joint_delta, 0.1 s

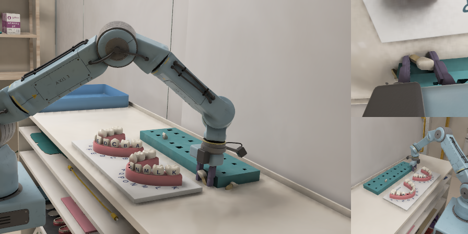R joints 32 50 13 81 -31 63 143, 597 -250 13, -6 1 -100, -10 100 1, 38. Torso joints 495. Base. Camera -87 -1200 471, 50 84 -23, 87 -50 6

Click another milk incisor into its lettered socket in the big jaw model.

R501502501497501504496466 B500500500
